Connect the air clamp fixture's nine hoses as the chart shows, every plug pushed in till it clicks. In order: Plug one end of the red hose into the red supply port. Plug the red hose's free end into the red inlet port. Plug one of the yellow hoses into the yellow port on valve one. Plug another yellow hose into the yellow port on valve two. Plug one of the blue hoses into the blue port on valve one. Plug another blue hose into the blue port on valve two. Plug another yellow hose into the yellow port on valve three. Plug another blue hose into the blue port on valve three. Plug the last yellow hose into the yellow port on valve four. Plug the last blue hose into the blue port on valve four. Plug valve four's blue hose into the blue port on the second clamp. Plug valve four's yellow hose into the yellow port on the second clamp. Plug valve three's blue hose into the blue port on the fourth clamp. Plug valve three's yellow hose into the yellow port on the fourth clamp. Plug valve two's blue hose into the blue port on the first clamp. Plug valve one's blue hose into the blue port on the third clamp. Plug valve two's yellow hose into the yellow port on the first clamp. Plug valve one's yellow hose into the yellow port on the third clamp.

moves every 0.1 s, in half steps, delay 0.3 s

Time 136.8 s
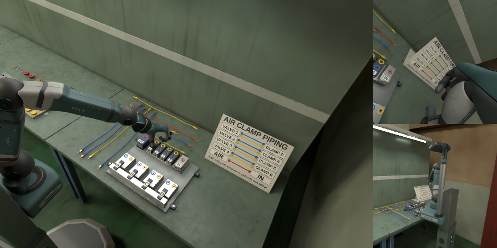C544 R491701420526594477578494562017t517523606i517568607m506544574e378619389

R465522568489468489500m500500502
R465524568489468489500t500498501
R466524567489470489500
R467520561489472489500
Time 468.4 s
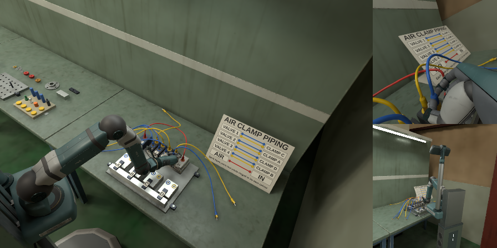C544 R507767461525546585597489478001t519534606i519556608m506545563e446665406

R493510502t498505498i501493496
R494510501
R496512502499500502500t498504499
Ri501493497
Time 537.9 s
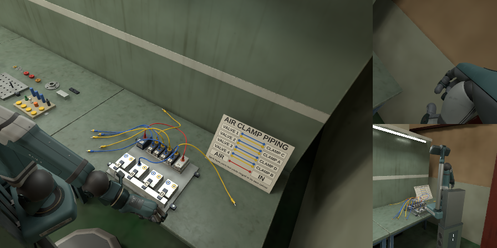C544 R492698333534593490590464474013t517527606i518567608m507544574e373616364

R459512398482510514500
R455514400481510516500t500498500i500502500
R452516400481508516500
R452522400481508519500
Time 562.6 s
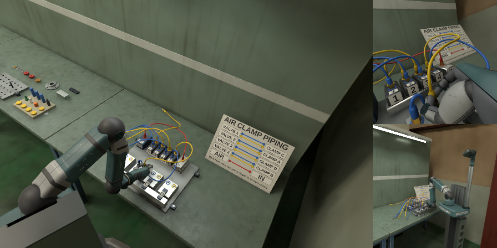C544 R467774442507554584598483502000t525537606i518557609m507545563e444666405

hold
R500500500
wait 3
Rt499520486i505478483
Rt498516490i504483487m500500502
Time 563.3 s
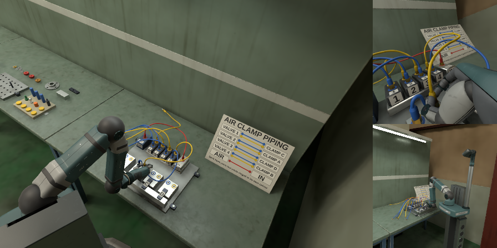C544 R467774442507554584599483502000t524537606i518557610m507545563e444665404

Rt496504497i501496494m500499506
Rt495492500i499508498m499499509
Rt495490500i499510499m499501507
Rt494488501i499510500m500500506
Rt492488502i499505500m500500502
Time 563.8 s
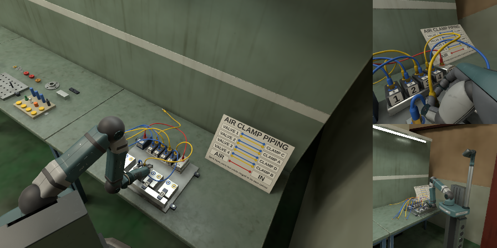C544 R467774442507554584599483502000t524537606i518558609m507544565e444665404

Rt493489502i500501500m500500502
Rt493491503m500500501
hold
Rt495494502
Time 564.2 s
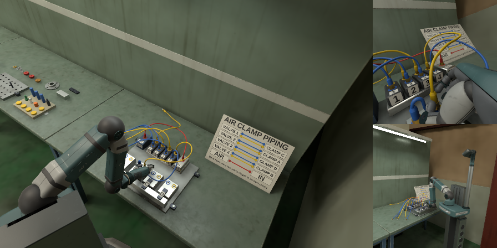C544 R467774442507554584599483502013t519528605i517569607m506544573e444665404

hold
Rt495495501
hold
Rt495496501
R500502500494500501500
R500502500489498504500t496497501
R498500501485498506500t496497501
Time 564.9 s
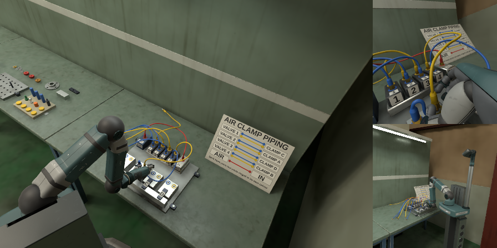C544 R467774442507555584599484502016t517525605i517568607m506544574e444665404

R498496501482496508500t497497501
R500494500479496507500
R500496500482496508500t499497501
R500496500485498506500
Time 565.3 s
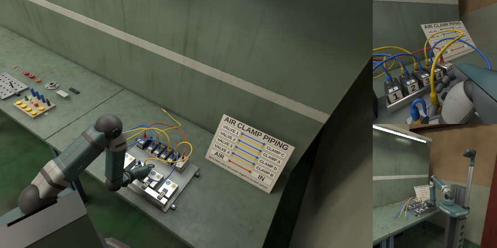C544 R467774442504560580599487504015t515525605i517568607m506544574e442660403

R502498499490498503500t500498500
R502498499494498501500t501497500
hold
Rt501496500
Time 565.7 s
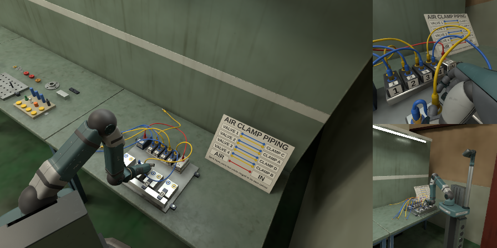C544 R467773442499569572599493508015t515525605i517568607m506544574e439652399

Rt501496501
Rt501499502i500495500
Rt501501502
hold
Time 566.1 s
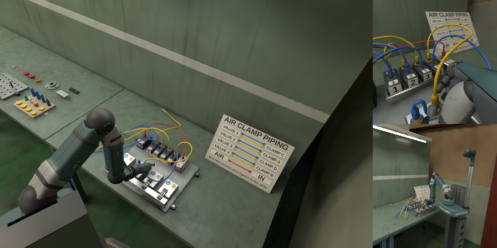C544 R467773442497572569599495509016t516525604i517568607m506544574e438651398

Rt501502501i501495500
Rt501502501
Rt501502501i501495500
Rt500503501i499500500
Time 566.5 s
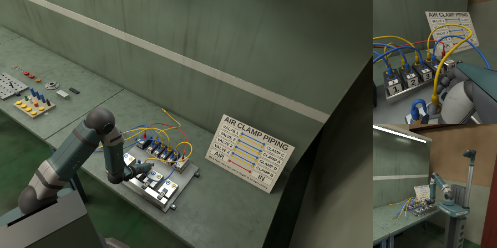C544 R467773442497572569599495509011t517527605i518564608m506544574e438651398

Rt500503501i500501500
Rt500503501
Rt500503501
Rt500503501
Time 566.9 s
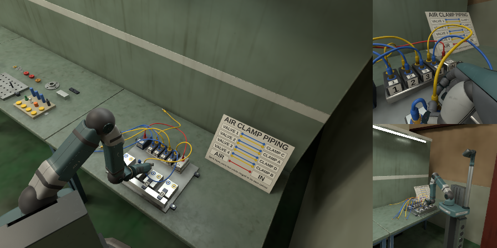C544 R467773442497572569599495509005t518532605i518560608m506544574e438650398

Rt500499501
Rt500500499i500497499m500500499
Rt500503497i501494497m500500497
R500502500t500505497i501492497
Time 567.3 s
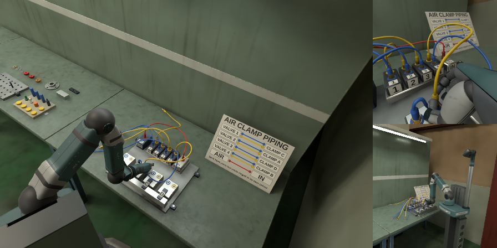C544 R467773442497572569599495509002t518536606i518562608m506544574e438650398

Ri501493497m500500497
Rt500505498m500500497
Rt500506498m500500497
Rm500500497
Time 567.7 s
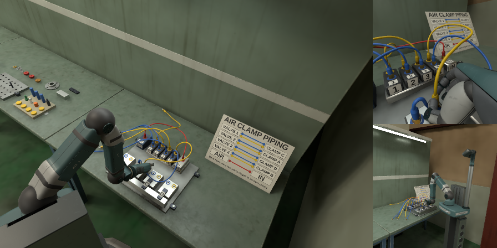C544 R467773442497572569599495509001t518536605i519560607m506544572e438651398

hold
Rt500501499i501498498m500500501
Rt499495500i499504499m500500504
Rt499492502i499508500m500500506
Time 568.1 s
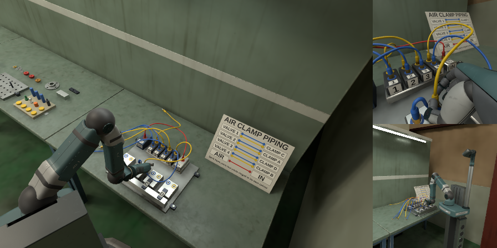C544 R467773442497572569599495509001t518536606i518559607m506544568e438651398

Rt499491501i498508501m500500505
Rt499491502i499505501m500500502
Rt500492501m500500501
Rt500494501
Rt500495501
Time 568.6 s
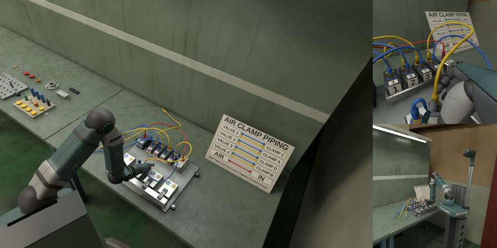C544 R467773442497572569599495509009t518530606i517566607m506544573e438651398

hold
hold
R501500497t500498502
R500500496500502500500
hold
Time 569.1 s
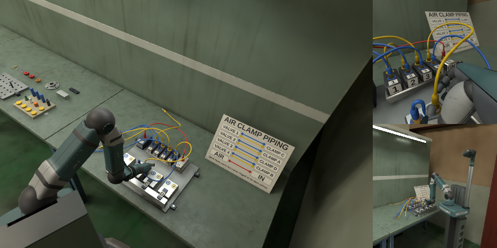C544 R467773442497572569599495509016t517525606i517568608m506544574e438651398

Rt499498501
Rt499499501
hold
Rt500503500i500495500
Rt501504500i501495500
Ri501495500
Rt500502500i501495500
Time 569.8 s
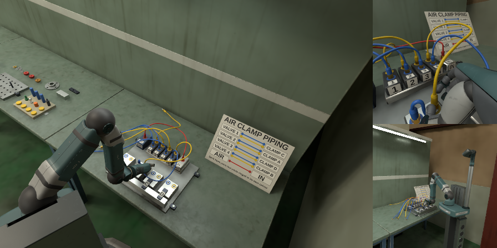C544 R467773441497572570600495509015t517526607i517568608m506544574e438650398

Ri500495500
Rt499501500i500495500
Rt500502501i500501500
Rt500503501
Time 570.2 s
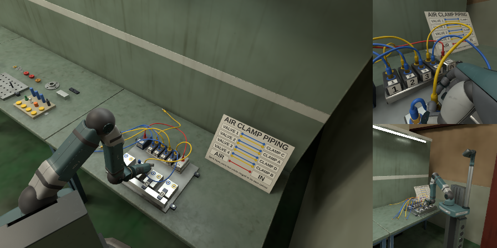C544 R467773441497572569600495509007t518531606i518562608m506544574e438651398

Rt500503501
Rt500503500
Rt499503500
Rt499499499i500498499
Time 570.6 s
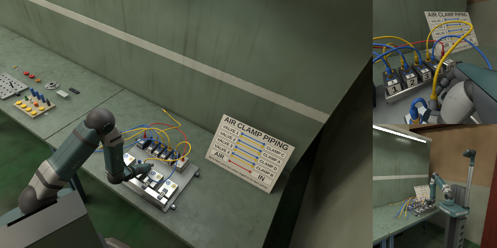C544 R467773441497572569600495509003t518534606i518561608m507544574e438650398

Rt499501498i500495498m500500498
R500500500500500500500t500504497i501493497m500500497
R500500500i501493497m500500497
Rt500505498m500500497
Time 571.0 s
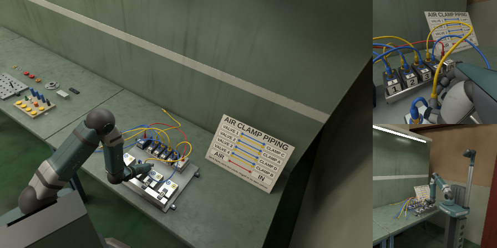C544 R467773441497572569600495509001t518537606i518562608m507544574e438651398

Rm500500497
Rt500506497m500500497
Ri501493497m500500497
Rm500500497
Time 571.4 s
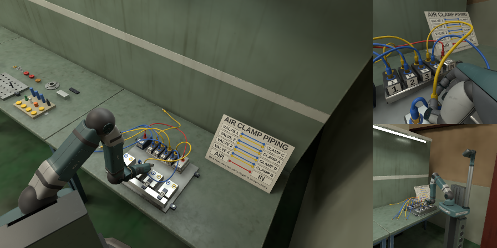C544 R467773441497572569600495509001t518536605i518560607m507544571e438650398

hold
R502502499m500500497
hold
hold
Rt501508496i502491496m500501499
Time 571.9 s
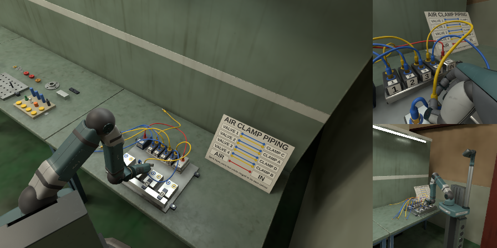C544 R467773441497572570600495509001t518536606i518560608m507544566e438650398

R501506502496498498500t501515492i503486492m500501500
R501510502494494494500t502520488i504482488
R500514500496492489500i504481488
R500518500500492484500m500500499
R501520502501494486500
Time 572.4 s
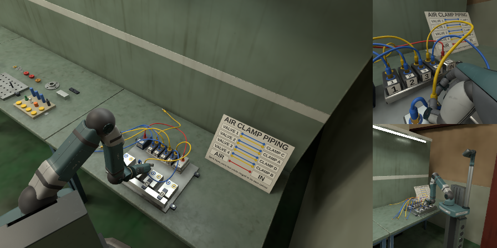C544 R467773441498573569599494509001t519536606i518559608m507545563e438651398

R501522502500496488500
R500522500499496491500
R500520500
hold
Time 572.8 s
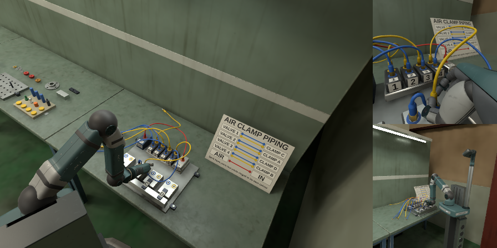C544 R467774441501573568598485514001t522536606i518559607m507545563e440654400

hold
hold
Rt498518488
R500506500t498516490i503485491m500500501
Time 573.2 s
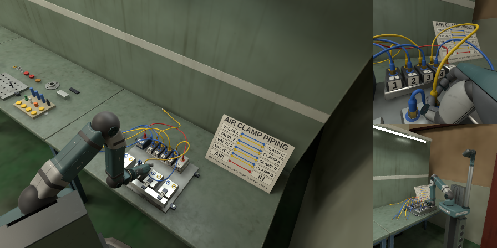C544 R467776441504573568597480516000t525537606i518559606m507545563e441657401

R500500500t496505498i501494497m500499505
Rt493494500i500505500m500498508
Rt495490501i499508501m500500506
R500502500t494489501i499509501m500500506
Rt494489502m500500505
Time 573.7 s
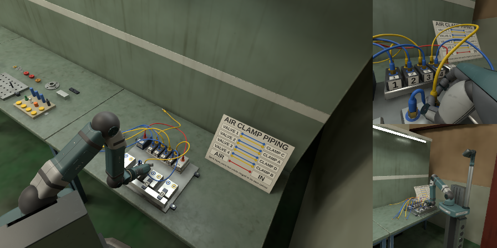C544 R467776441504573568597481516000t525537606i519559607m507545563e441657401

Rt493491502i499501501
Rt494493502
Rt494494501i500499500
hold
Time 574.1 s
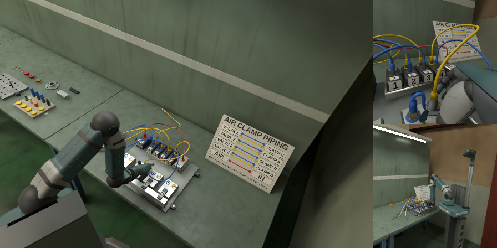C544 R467775441503573568597481516011t520529605i518568607m507543573e441656401

Rt494495501
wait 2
R496486484500502500500t493496501
R494464473500504500500
R497436479
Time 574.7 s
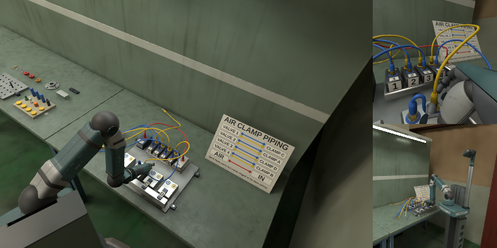C544 R468775442503573568597481516013t518527605i517567608m507543575e441656401

R503410494502502499500t501501500
R508398502t504504500
R506394503499502503500t505504500
R502392499499502505500t503502501
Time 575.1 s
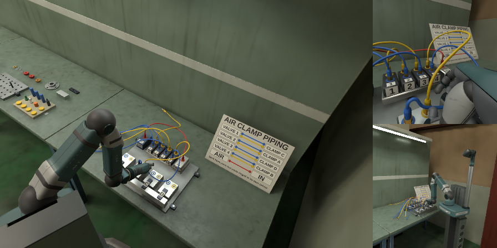C544 R467767438504573568597481514017t512523606i517567608m507543575e438648396

R499392498500502507500
R496394498498502508500
R495392496497504511500
R493392495496504514500
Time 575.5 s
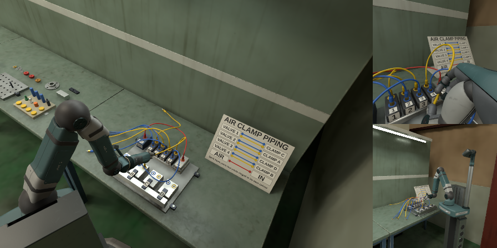C544 R469747438504573568598483512013t516527606i517567608m507543575e422628379

R490394494497504515500
R487400494496508521500
R485408490493510527500
R481430488490512531500
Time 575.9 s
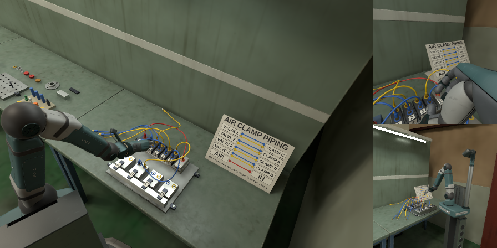C544 R467720437500574567599492509013t517527607i517567608m507543575e401616359

R479456487490514531500
R480478489488514532500
R480492489488516532500
R480498489488516532500
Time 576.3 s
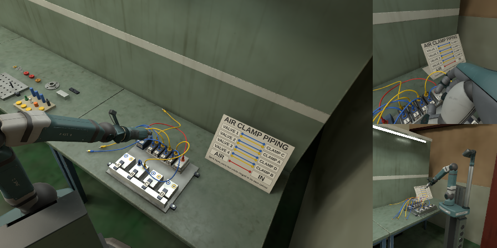C544 R464702435492576565600508503013t517527607i517567608m507543575e386615344

R480500489487516530500
R480502489485516530500
R479502487485518530500
R479500487484518528500
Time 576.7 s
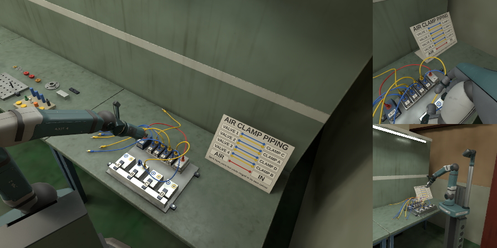C544 R459698431479577560593534488013t517527607i517567608m507543575e384615342

R479498487484518528500
R480500489483520526500
R478502490482520524500
R477500488480518525500
